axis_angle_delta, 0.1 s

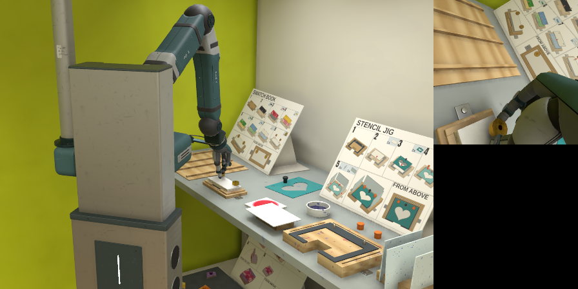R 518 -87 41, 0 0 -100, 97 -22 0, 9, tips 11 29 124, 18 61 125, 6 45 70. Base. Camera -1297 -591 683, 92 27 -27, 28 -96 0

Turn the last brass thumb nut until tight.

position: 0.0 0.0 0.1; rotation: -0.50 0.32 -0.81 0.1; gripper: 0.0; thumb: 0.3 -0.2 0.0; index: -0.3 0.2 0.0; middle: 0.0 0.0 0.0
base: 0.0 0.0 0.0
